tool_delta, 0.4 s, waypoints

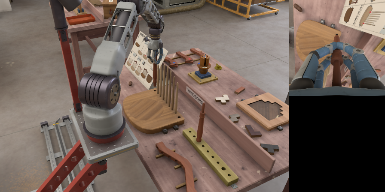R 53 753 1455, 0 100 -1, 68 1 73, 0, tips 19 -4 145, 18 5 146, -18 5 145, -18 -4 145. Base. Camera 1012, -1 57 82, 100 2 0

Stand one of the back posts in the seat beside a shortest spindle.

R499500514500500500500t500530479i500457464m500458465r500542466 B500500500
